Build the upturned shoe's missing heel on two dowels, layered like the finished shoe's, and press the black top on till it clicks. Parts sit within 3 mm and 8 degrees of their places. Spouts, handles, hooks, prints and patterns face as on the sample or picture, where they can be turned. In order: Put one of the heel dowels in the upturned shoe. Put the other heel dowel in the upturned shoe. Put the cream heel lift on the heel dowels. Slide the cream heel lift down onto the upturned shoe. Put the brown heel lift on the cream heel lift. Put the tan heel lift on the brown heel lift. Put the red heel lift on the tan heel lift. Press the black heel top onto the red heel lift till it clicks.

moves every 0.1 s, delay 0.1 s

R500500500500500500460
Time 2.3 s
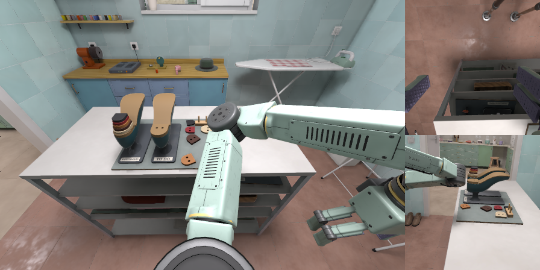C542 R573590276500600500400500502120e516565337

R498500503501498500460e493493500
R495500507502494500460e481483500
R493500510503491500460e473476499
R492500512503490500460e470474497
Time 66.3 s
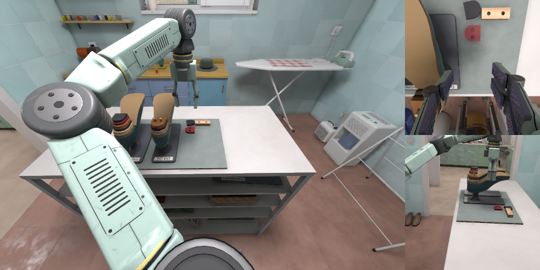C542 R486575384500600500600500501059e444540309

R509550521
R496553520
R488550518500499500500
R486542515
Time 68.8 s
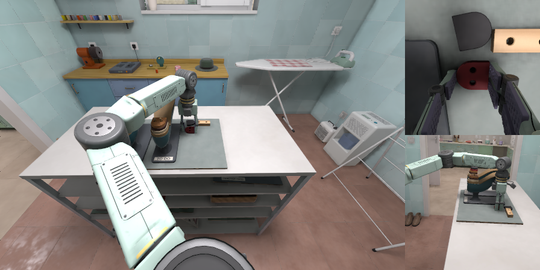C542 R482616397500600500600500501048e441560317

hold
hold
hold
hold
R500493500
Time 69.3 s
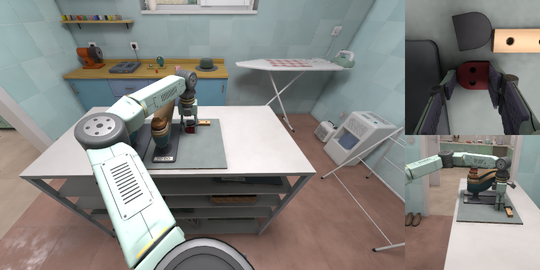C542 R482616397500600500600500501048e441560316

R500484499500498500500
R502474494500493500500
R504468489500487501500
R505468486500483501500
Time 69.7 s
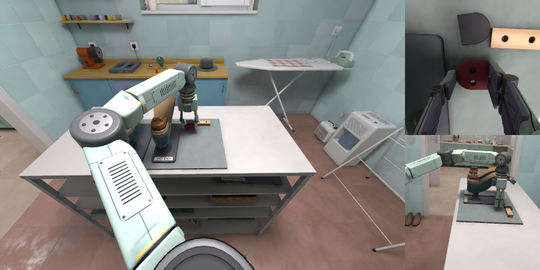C542 R483606395500600500599500511048e442554315

R504472485500481500500
R501474484500480499500
R498475484499480499500
R495476484499481500500
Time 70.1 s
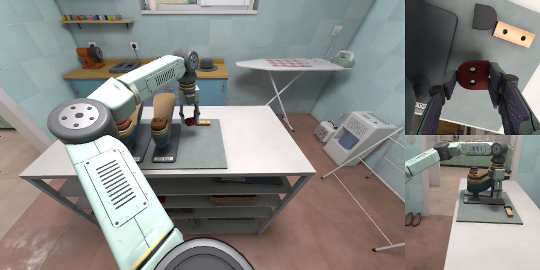C542 R483594388500600500592500539048e440547309

R494476484500481500500
R492476483500480500500e493490486
R491476483499480500500e492498489
R489477484499480500500e493496489
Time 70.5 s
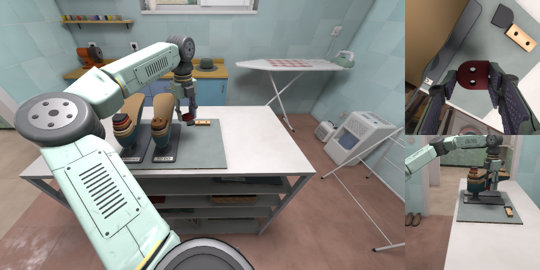C542 R480584381500600501577500564048e437542303

R489478484499481500500
R488477483500480500500
R488479484500481500500e494493486
R487480484500480500500e492499488
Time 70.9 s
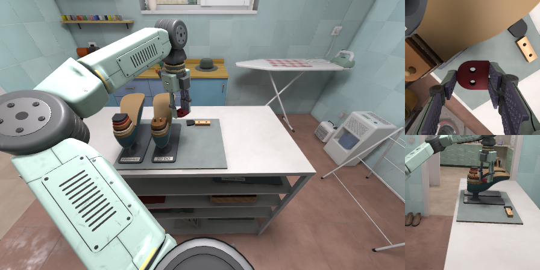C542 R475574374500600501555499583048e435538297

R486483484499480500500e493497487
R484485483499481500500
R483487484499481500500
R480493484500481500500
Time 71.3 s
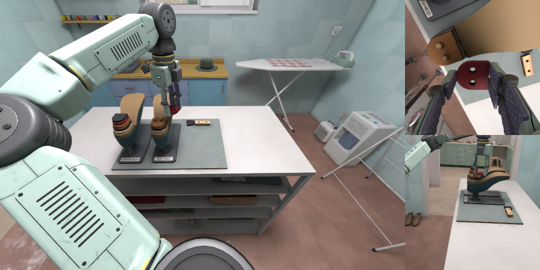C542 R468568367500600500529500596048e432536289

R479498485500481500500e489502482
R479502487500483500500e487511488
R482504490499487500500e489510490
R488506493499491500500e493505492
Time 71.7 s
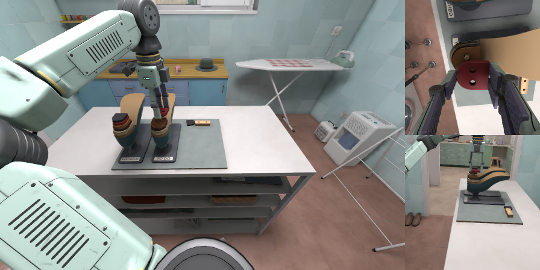C542 R460568361500600500505500600048e427538283

R493505496500495500500
R497503498500498501500
hold
R501500500500500500500
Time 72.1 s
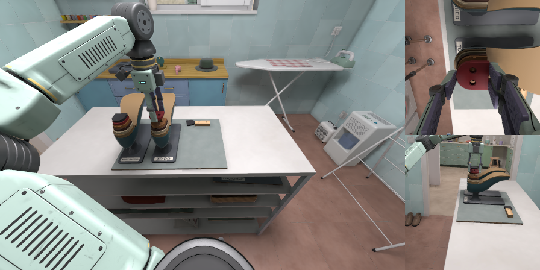C542 R458569360500600500499500600048e426538281

hold
R500501501
R500503501
R500506501
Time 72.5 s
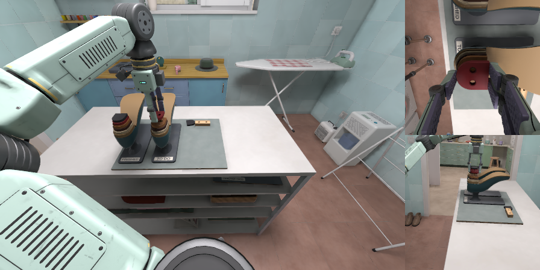C542 R458570360500600500500500600048e426539281

R500507501
R500507500
hold
R500503500
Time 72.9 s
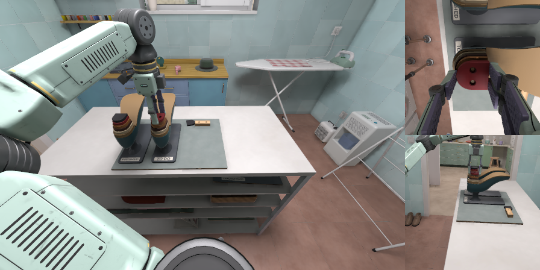C542 R458572360500600500500500600048e425540281

hold
hold
R500505501
R500508501
R500509501
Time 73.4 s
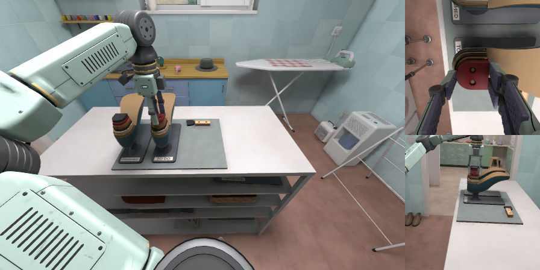C542 R458574361500600500500500600048e425540281

R500508500
R500508500499500500500
hold
hold
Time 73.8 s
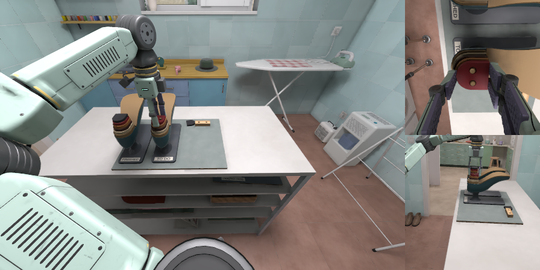C542 R458574361500600500500500600048e425541281

R500504501
R500501500500500500510
R500500500
hold
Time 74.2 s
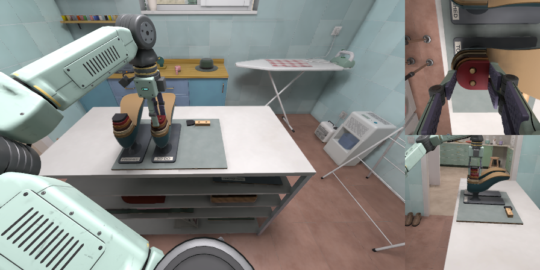C542 R458574361500600501500499600048e425540281

hold
hold
hold
R501499500
